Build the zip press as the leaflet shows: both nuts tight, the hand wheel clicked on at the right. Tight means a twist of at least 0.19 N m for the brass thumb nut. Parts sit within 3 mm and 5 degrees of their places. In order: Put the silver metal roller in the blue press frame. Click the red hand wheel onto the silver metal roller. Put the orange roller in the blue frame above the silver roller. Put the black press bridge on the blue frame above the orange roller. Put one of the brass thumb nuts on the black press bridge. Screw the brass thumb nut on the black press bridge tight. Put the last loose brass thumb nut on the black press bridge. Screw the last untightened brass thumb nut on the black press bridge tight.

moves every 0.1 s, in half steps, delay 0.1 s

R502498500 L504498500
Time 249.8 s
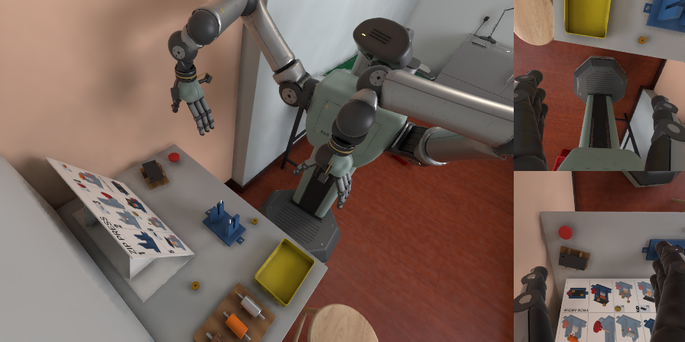C549 R459632416500600500581500442126t500425645i523574647m500574647r477574647e497557481 L562629353500600500419500559126t500576645i523426647m500426647r477426647e633557334

R504496500 L504496500
R504488502e500490496 L502490500e498492500
R504476502e498478498 L502480502e498480498
R502468502e498468496 L504468502e498470498
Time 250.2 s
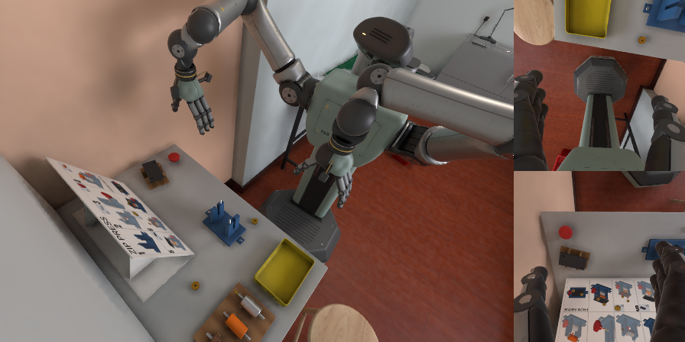C549 R459631416500600500581500442126t500425645i523574647m500574647r477574647e497556481 L561628353501600500419500559126t500576645i523426647m500426647r477426647e633557334

R502462502e498462496 L504460502e498464500
R504452500e500458494 L502452500e498458502
R504446500e502454494 L502448500e498454504
R502448500e502454494 L504452500e498456502
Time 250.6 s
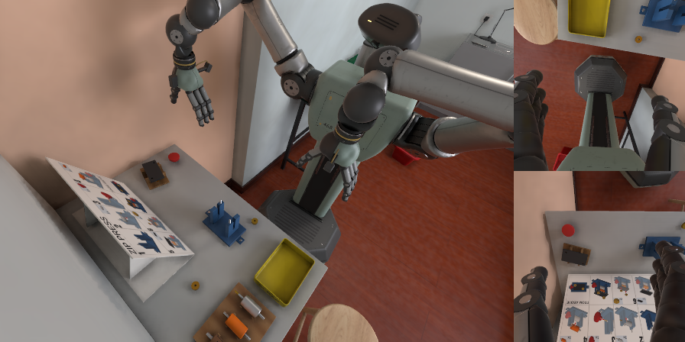C549 R459622416500600500581499442126t500425645i523574647m500574647r477574647e497548481 L561619353501600500419500559126t500576645i523426647m500426647r477426647e633549334

R502454500e500456496 L504456502e498458500
R504458500e498458496 L502458502e498460500
R504458502e498458496 L502456500e498458500
R504456502e500458496 L504456500e498458500
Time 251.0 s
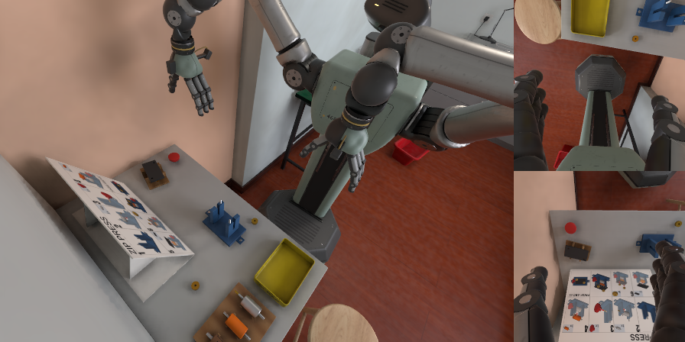C549 R459612416500600500581500442126t500425645i523574647m500574647r477574647e498538481 L561609353501600500419500559126t500576645i523426647m500426647r477426647e633539335

R502454500e500458496 L504456500e498460500
R502456500e498460496 L504458502e498460500
R504456500e500458496 L502458502e498460500
R504458502e500460496 L502460500e498460498
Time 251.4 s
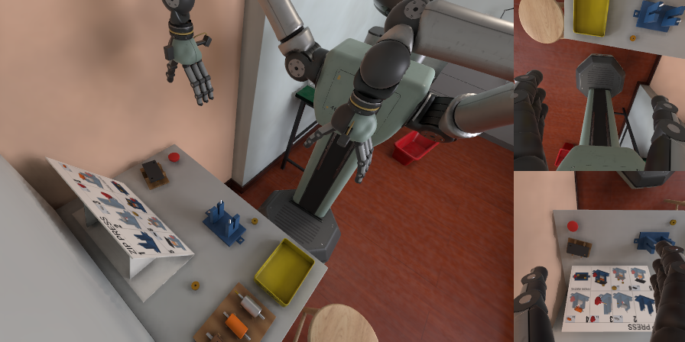C549 R459604416500600500581500442126t500425645i523574647m500574647r477574647e498529481 L562601353501600500419500559126t500576645i523426647m500426647r477426647e633530335

R504458502e498458496 L504458500e498460500
R504458500e498460496 L504458502e498460500
R502458500e498460496 L504460502e498462498
R502456500e500458496 L504458500e498460500
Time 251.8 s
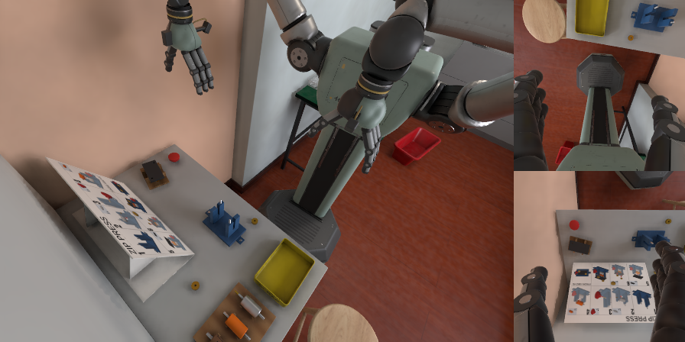C549 R459594416500600500581500442126t500425645i523574647m500574647r477574647e498520481 L562590353501600500419500559126t500576645i523426647m500426647r477426647e633521335

R504458502e500458496 L502458500e498460500
R504456502e500458496 L502458502e498460500
R504458502e498460496 L504460502e498460498
R504456500e498458496 L504456500e498460500
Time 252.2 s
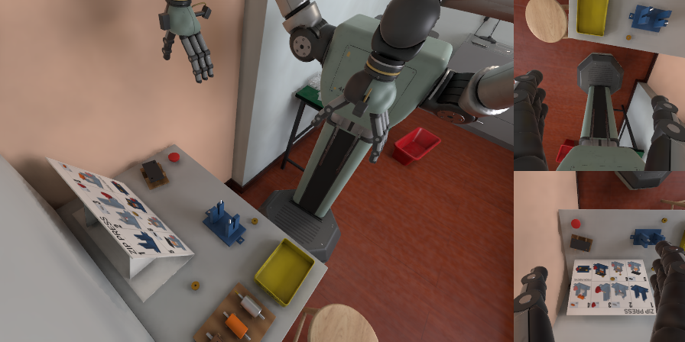C549 R459585416500600500581500442126t500425645i523574647m500574647r477574647e498511481 L561582353501600500419500559126t500576645i523426647m500426647r477426647e633512335

R504458500e498460496 L504458500e498460498
R504462500e496462496 L504464502e498462498
R504468502e494464498 L504470502e496466494
R502478502e494474498 L502478500e496476494
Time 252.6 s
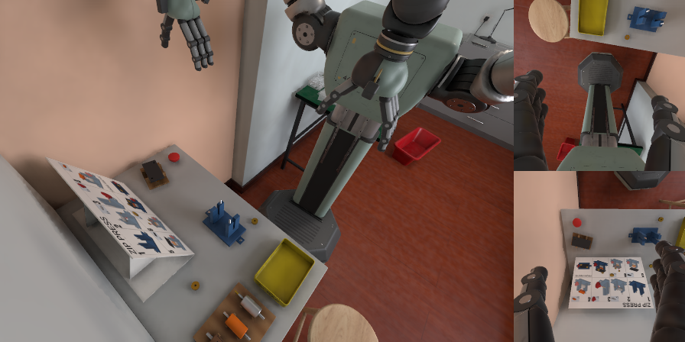C549 R459576416500600500581500442126t500425645i523574647m500574647r477574647e497502481 L562573353501600500419501559126t500576645i523426647m500426647r477426647e633503334

R502488500
R504496500
hold
hold
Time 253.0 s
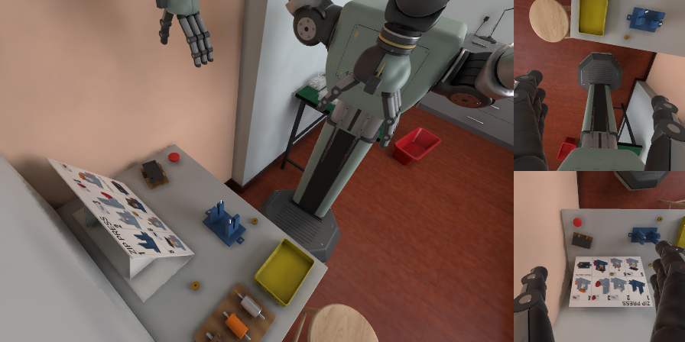C549 R459575416500600500581499442126t500425645i523574647m500574647r477574647e497499481 L561572353501600500419501559126t500576645i523426647m500426647r477426647e633500334

L506496502
B504500506
B512500520
B523499537
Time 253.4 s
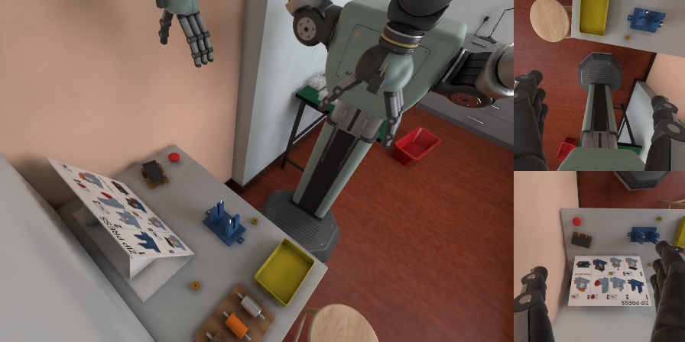C549 R459574414500600499582499443126t500425645i523574647m500574647r477574647e496499480 L562571353501600500418501558126t500576645i523426647m500426647r477426647e633500333

B533500551
B539500561
B541500565
B540500564
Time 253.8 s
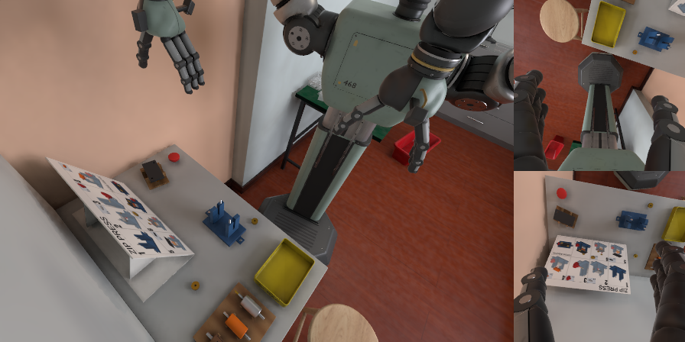C549 R457575376501600500590499457126t500425645i523574647m500574647r477574647e485499452 L569572332501600500410501544126t500576645i523426647m500426647r477426647e641500327

B535501556
B527501544
B516500528
hold
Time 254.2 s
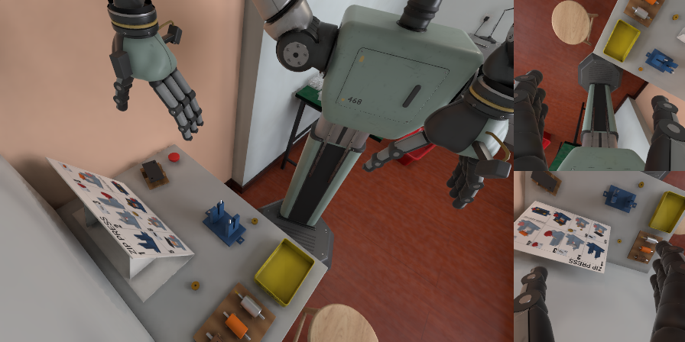C549 R462575341500600500596500471126t500425645i523574647m500574647r477574647e476499418 L579572315501600501404500529126t500576645i523426647m500426647r477426647e652500321

hold
hold
hold
hold
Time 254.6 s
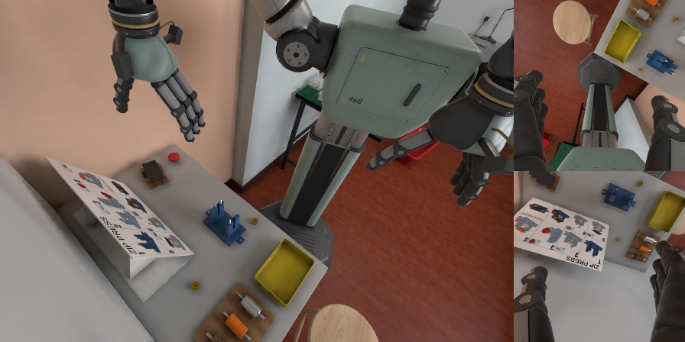C549 R462574341500600499596499472126t500425645i523574647m500574647r477574647e476499415 L579571317501600500404501529126t500576645i523426647m500426647r477426647e653499321

hold
hold
hold
hold
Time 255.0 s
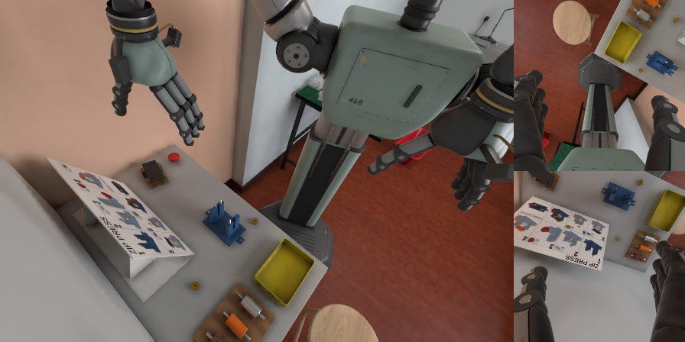C549 R462575339500600500596500472126t500425645i523574647m500574647r477574647e476499414 L579572314501600500404500528126t500576645i523426647m500426647r477426647e653500320

hold
hold
R504500498
R506502496498498498500
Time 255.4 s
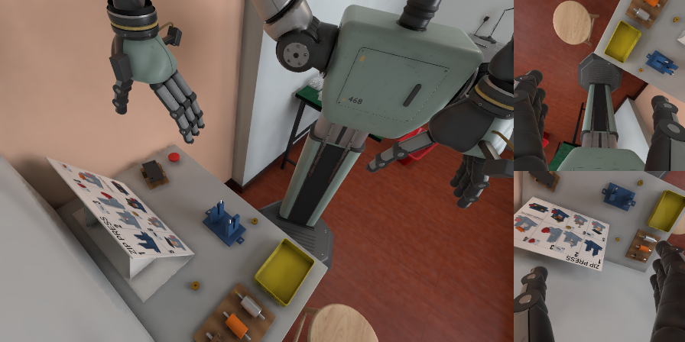C549 R462574340500600500596499472126t500425645i523574647m500574647r477574647e476499414 L579571315501600500404501529126t500576645i523426647m500426647r477426647e653500320

R508504494496496494500
R510506491494494492500e494506500
R513508489491492490500e494506500
R517512487491490488500e490510503
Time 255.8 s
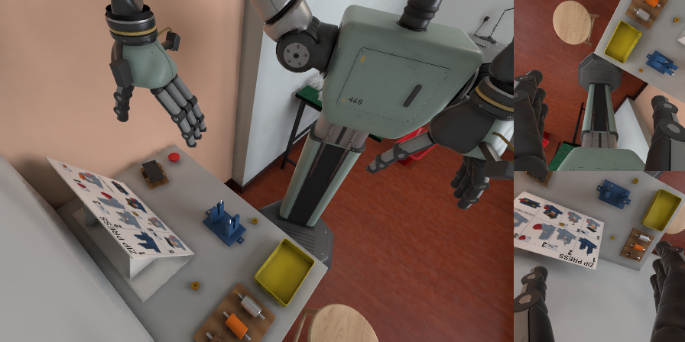C549 R463576338504600497597495475126t500425645i523574647m500574647r477574647e475500415 L579571315501600500404500528126t500576645i523426647m500426647r477426647e653500320

R519514481489488485500e484516505
R523514477487486483500e482520507
R525514477483486481500e481522509
R531514476481484477500e479524513
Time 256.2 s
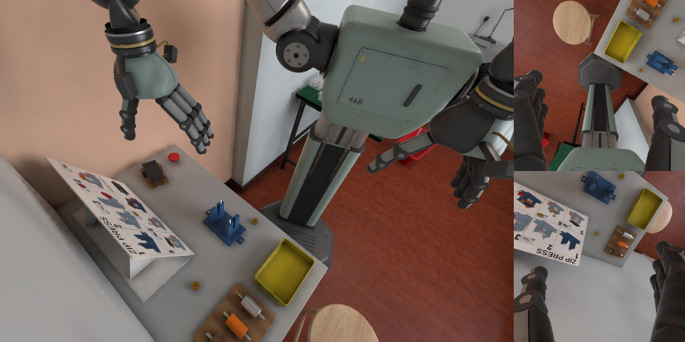C549 R467580333517598489597481486126t500425645i523574647m500574647r477574647e472503416 L579571315501600500404500529126t500576645i523426647m500426647r477426647e653500320

R535510474481480477500e477528511
R539508474477478475500e477532511
R543506473474478473500e475536516
R547502475472476470500e473540516
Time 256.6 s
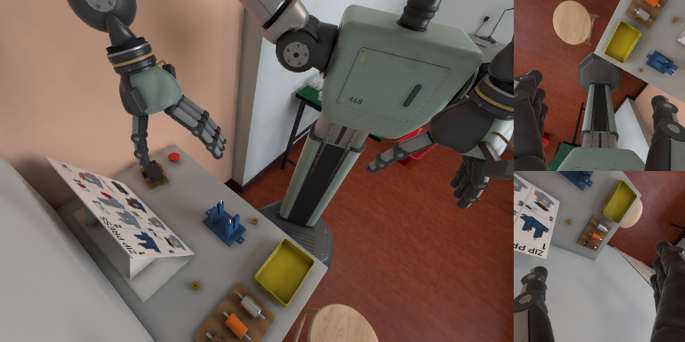C549 R475582326537590478593463505126t500425645i523574647m500574647r477574647e467509420 L579571315501600500404501529126t500576645i523426647m500426647r477426647e653500320

R549496477470474470500e473542514
R551490481468472470500e473546516
R553484487466472468500e473552516
R554478491462472466500e473556520
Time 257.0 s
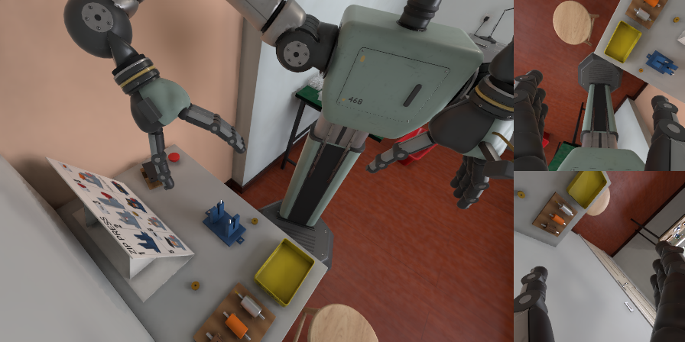C549 R486581321561573470579447533126t500425645i523574647m500574647r477574647e462517423 L579571315501600500404501529126t500576645i523426647m500426647r477426647e653500320

R554472497460470466500e473558518
R549470507458472464500e475564517
R539472514462482460500e473584526
R525484515475496455500e476596527
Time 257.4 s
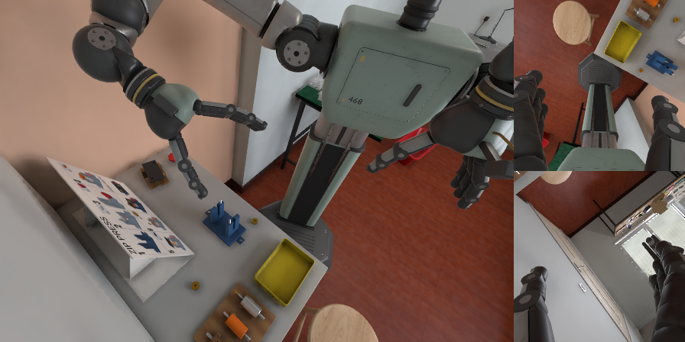C549 R497575320583544467554445563126t500425645i523574647m500574647r477574647e456530427 L579571315501600500404500529126t500576645i523426647m500426647r477426647e653500320

R510502507499510456500e481594521
R508518496520518461500e485594515
R513530485532520464500e488588505
R519540481542518465500e494576492
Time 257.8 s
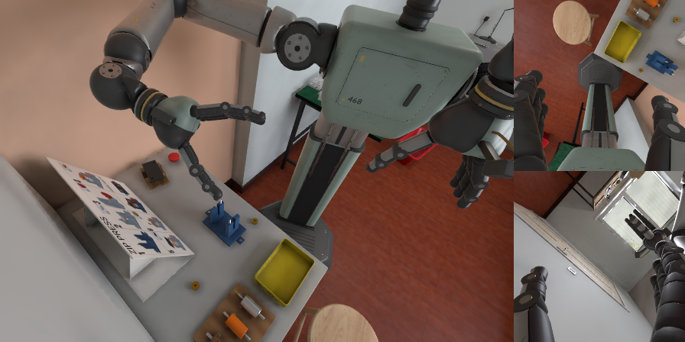C549 R499576320590518460540428557126t500425645i523574647m500574647r477574647e452549433 L579571315501600500404501529126t500576645i523426647m500426647r477426647e653500320

R525546477548516469500
R533548474552514471500e495564478
R543548473552510473500e496558468
R554548473553506477500e498552458
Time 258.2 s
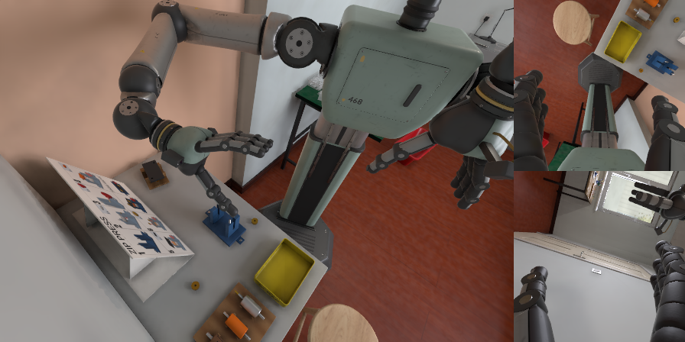C549 R504585315589512456526407526126t500425645i523574647m500574647r477574647e451564430 L579571315501600500404500528126t500576645i523426647m500426647r477426647e653500320

R565550474555504481500e499550452
R573548478555500485500e501540446
R579546481555498489500e502534440
R583544485554498495500e502524432
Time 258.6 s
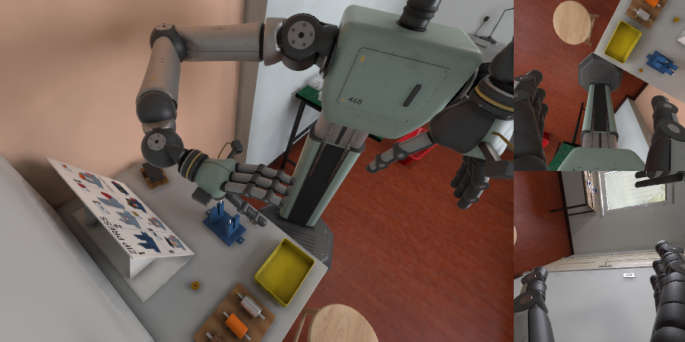C549 R520597308591517461510402481126t500425645i523574647m500574647r477574647e451575420 L579571315501600500404501528126t500576645i523426647m500426647r477426647e653500320

R584546491554496501500e504514426
R582544495552496505500e508508425
R578544501549498511500e510502425
R573544508547498517500e510488425
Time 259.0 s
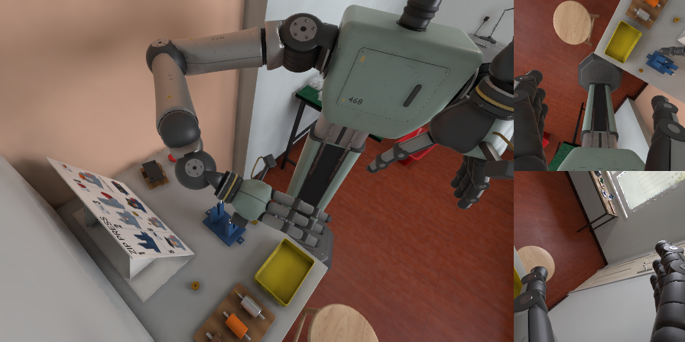C549 R538608306591531473512418444126t500425645i523574647m500574647r477574647e452579405 L579571315501600500404501529126t500576645i523426647m500426647r477426647e653499320

R561544512545498521500e512480425
R551544515542500526500e514474427
R541544518540502528500e516468431
R529544518536504532500e518460433
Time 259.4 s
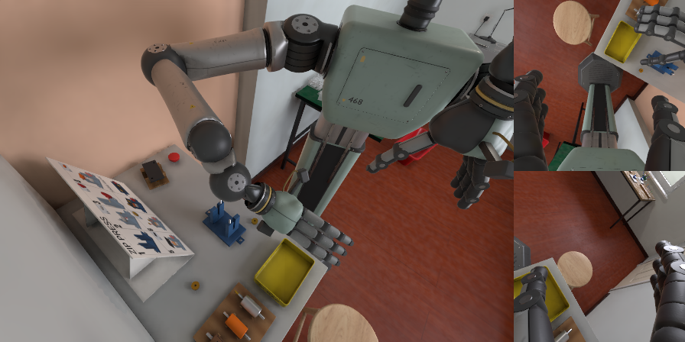C549 R550619309584553488524444421126t500425645i523574647m500574647r477574647e454575390 L579571315501600500404501529126t500576645i523426647m500426647r477426647e653499321

R515542519532506536500e520458439
R503538518526508539500e521458443
R493534516522510539500e519454447
R483532513520512539500e523450453
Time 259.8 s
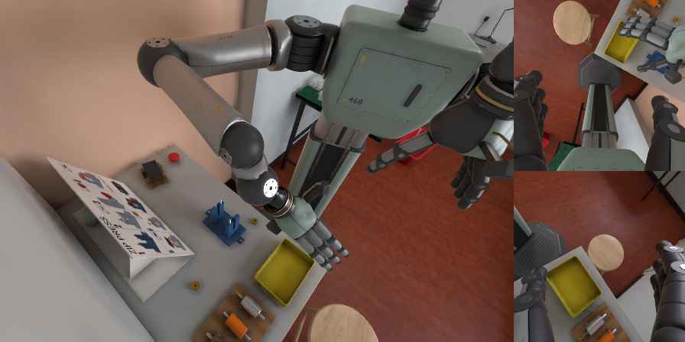C549 R551629313567574498530471409126t500425645i523574647m500574647r477574647e458566377 L579571315501600500404501529126t500576645i523426647m500426647r477426647e653499320

R475528512516512539500e525448456
R466522508512512537500e522450465
R460516506510514535500e526452468
R458512504508514536500e524454471
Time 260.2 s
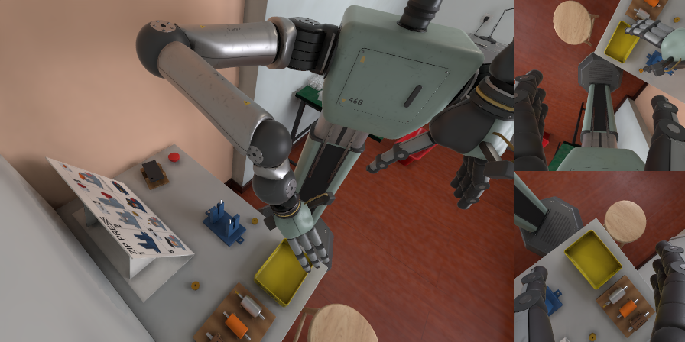C549 R544635315543590502526490404126t500425645i523574647m500574647r477574647e463555369 L579571315501600500404501529126t500576645i523426647m500426647r477426647e653500321

R456506503504514534500e527452474
R458502502502512532500e521458481
R458498500502512528500e521464483
R460498500502512526500e519468485
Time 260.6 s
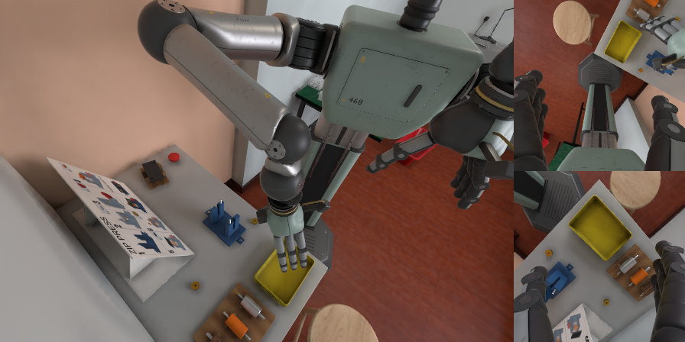C549 R535636315523597502519498402126t500425645i523574647m500574647r477574647e467546365 L579571315501600500404501529126t500576645i523426647m500426647r477426647e653500321

R464496500499510522500e519470487
R468494500499508518500e516476491
R474492500499508516500e514480491
R480494501499506512500e514486491
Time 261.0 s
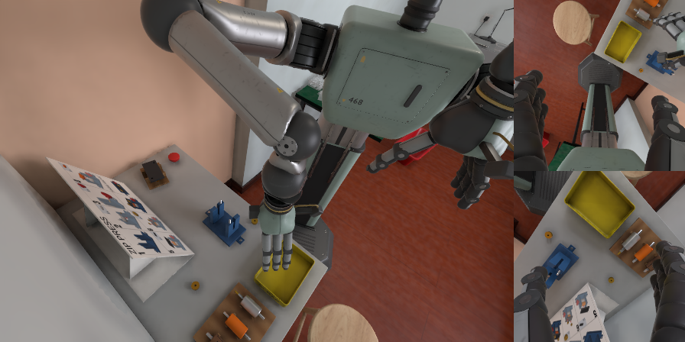C549 R525636315506600501510500401126t500425645i523574647m500574647r477574647e470539363 L579571315501600500404501529126t500576645i523426647m500426647r477426647e653500321

R488494501498504508500
R494498500
R498498500500500502500
R500498502
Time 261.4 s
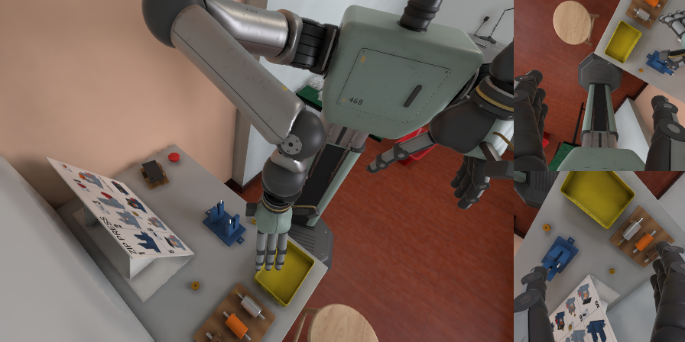C549 R522635314501600500508500400126t500425645i523574647m500574647r477574647e471537362 L579571315501600500404500529126t500576645i523426647m500426647r477426647e653500321

hold
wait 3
R504496504
hold
hold
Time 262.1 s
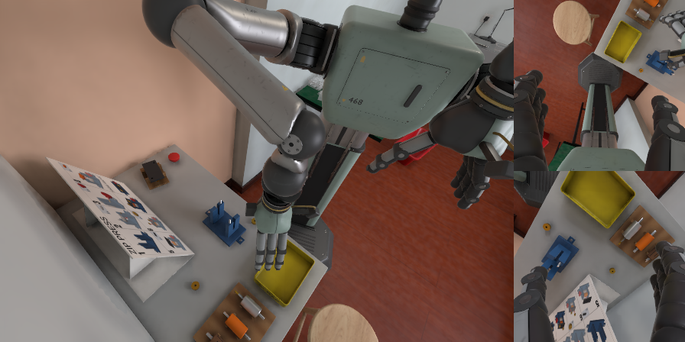C549 R522635314500600500508500400126t500425645i523574647m500574647r477574647e471537362 L579571315501600500404500529126t500576645i523426647m500426647r477426647e653500321

hold
Ri500502499r500502499
Ri500509496r500509496
Ri500517491r500517491
Ri500517491r500517491
Ri500520487r500520487
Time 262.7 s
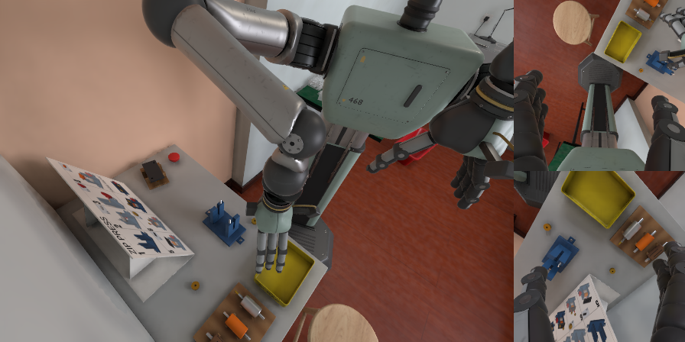C549 R522635315500600500508500400126t500425645i523581643m500574647r477581643e472537362 L579571315501600500404500529126t500576645i523426647m500426647r477426647e653500321

Ri500515489r500515489
hold
hold
hold
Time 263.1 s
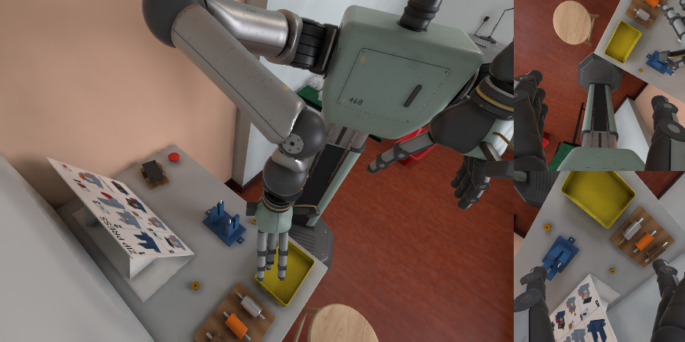C549 R522635315500600500508500400126t500424645i523602630m500574647r477602630e472537362 L579571315501600500404500529126t500576645i523426647m500426647r477426647e653500321

R502506498500504500500t500504500m500497500
R502516492500508500500t500507500m500493500
R501522488500510500500t500510500m500490500
R501526488500512500500t500510500m500490500
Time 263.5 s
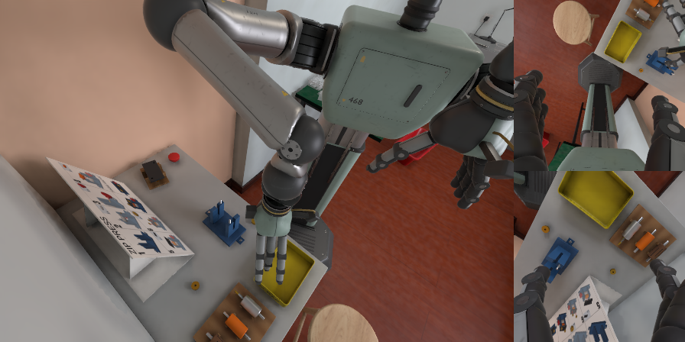C549 R522637314500600500505500400125t500428645i523603629m500570647r477603629e472538361 L579571315501600500404500529126t500576645i523426647m500426647r477426647e653500321

R501528486500512502500t500509500m500490500
R501528486498512502500t500508500m500490500
R501526486498514500500t500506499m500489499
R501526486500514500500t500506499m500489499
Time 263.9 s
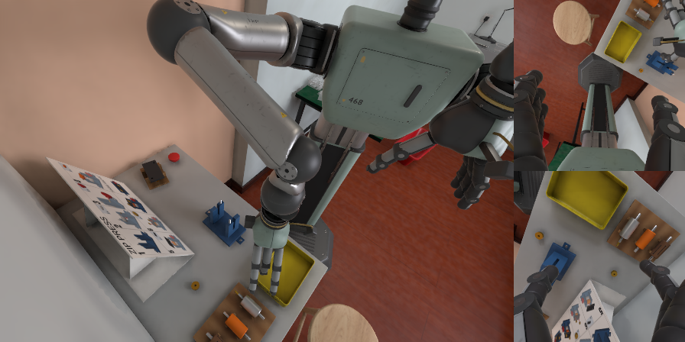C549 R522644310500600500494500400098t500440646i523603629m500556647r477603629e473542358 L579571315501600500404500529126t500576645i523426647m500426647r477426647e653500321

R499528486500512500500t500506500m500489500e511514483
R501528486500512500500t500507500m500489500
R501528486498514500500t500508500m500489501
R501528486498514500500t500509500m500488500
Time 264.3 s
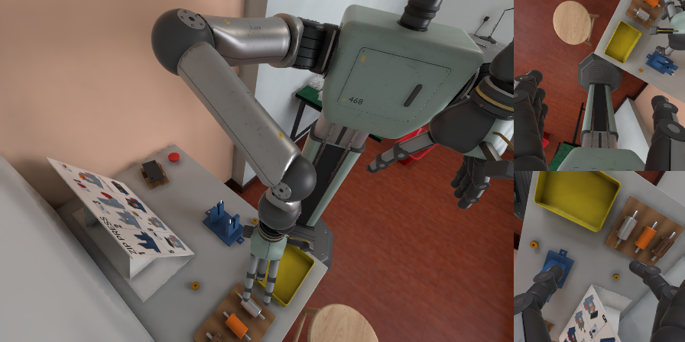C549 R522650306500600500485500401079t500446645i523603629m500543646r477603629e475545355 L579571315501600500404500529126t500576645i523426647m500426647r477426647e653499320

R499528486500512500500t500509500m500494500
R499526486500512500500t500509500m500495500
R501526486500514500500t500509500m500496500
R501528486500514500500t500509500
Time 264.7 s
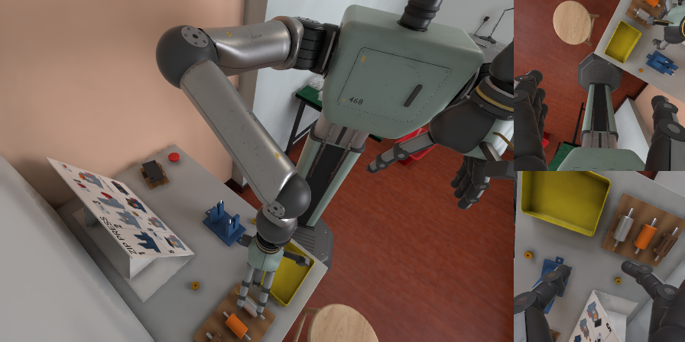C549 R522657303500600500475500403061t500456645i523603629m500534647r477603629e477550352 L579571315501600500404500529126t500576645i523426647m500426647r477426647e653499320

R501528486498512500500t500509500
R501528486498512502500t500503499i500499501m500494499r500499501
R501526486500514502500t500510498i500495504m500483496r500495504
R499528486500514500500t500502500i500501500m500501500r500501500
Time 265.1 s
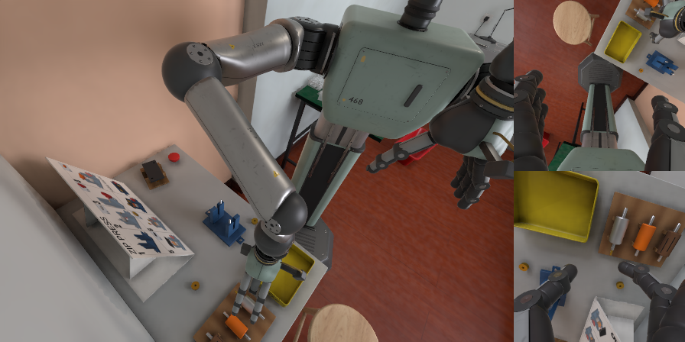C549 R522663299500600500465500406048t500463645i523602629m500529646r477602629e479555349 L579571315501600500404501529126t500576645i523426647m500426647r477426647e653499320

R499528486498512500500t500503500i500501499m500505501r500501499e515516487
R501528486498512500500
R501526486500514500500
R499526486500514500500e511532489
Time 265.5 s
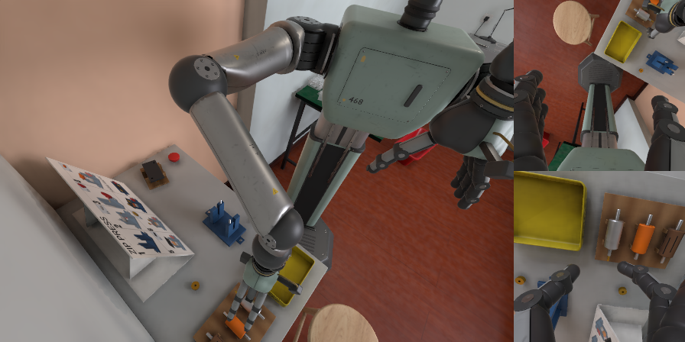C549 R521670296500600500456500410046t500467645i523602629m500530647r477602629e482559347 L579571315501600500404500529126t500576645i523426647m500426647r477426647e653499320

R499528486500512500500e510542493
R499528486498512500500e510536493
R499526486498514500500e514526491
R499526484500514502500e519528489
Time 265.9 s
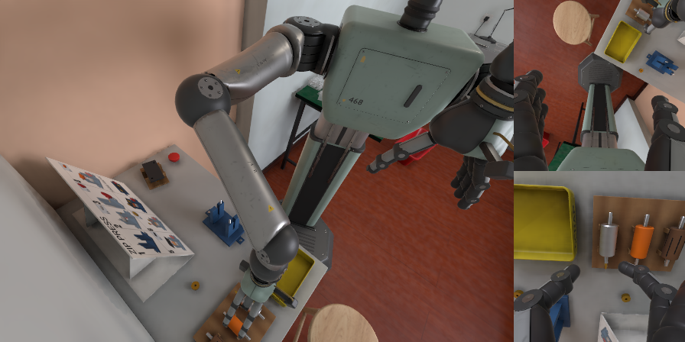C549 R521676292500600500447500415046t500467645i523602629m500531647r477602629e484566345 L579571315501600500404500528126t500576645i523426647m500426647r477426647e653499321

R501528484500512500500e521526487
R501526486500512500500e521524487
R499520488498512500500e514524493
R500518492498508500500e510524497
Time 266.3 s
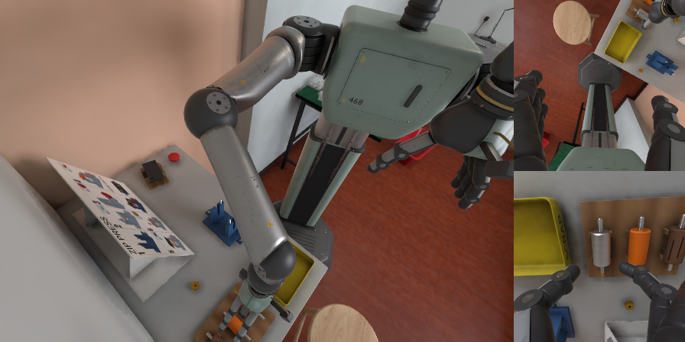C549 R521682288500600501439501421046t500467645i523602629m500531647r477602629e488571343 L579571315501600500404500529126t500576645i523426647m500426647r477426647e653499321

Re508514496
R502502500
hold
hold
R500516504t500501500m500498500
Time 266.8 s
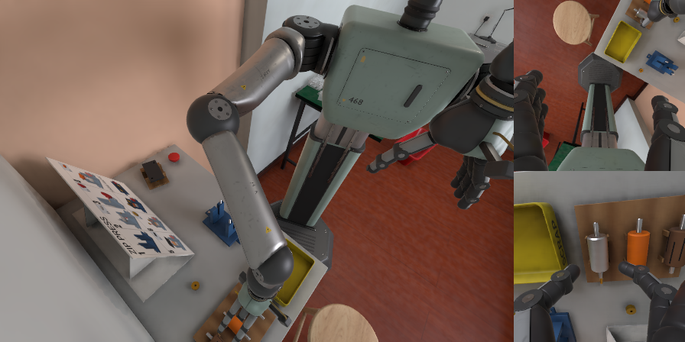C549 R521684287500600500437500422046t500467645i523602629m500531647r477602629e489574343 L579571315501600500404500529126t500576645i523426647m500426647r477426647e653499320

R500534504m500499500e512534497
R502544504t500506499i500498502m500491498r500498502e514548501
R502544502t500501500i500501500m500499500r500501500e514548503
R500536502t500501500m500498500e512540503
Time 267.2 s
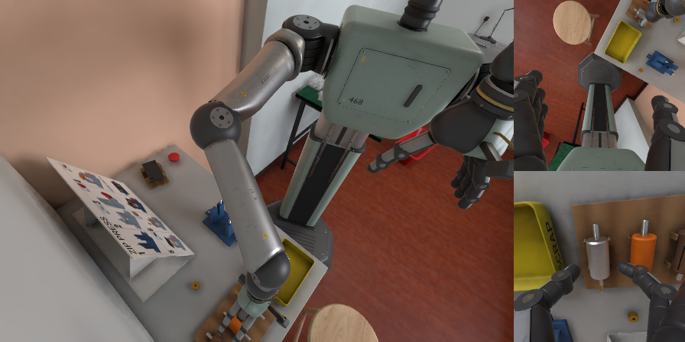C549 R521691288500600500437500422043t500468645i523602629m500529646r477602629e490579343 L579571315501600500404500529126t500576645i523426647m500426647r477426647e653499320

R500524502498500502500t500507499i500497502m500490498r500497502e510530503
R500510504t500500501i500499500m500501500r500499500
Rt500500501i500502498r500502498
Rt500498501i500502498r500502498
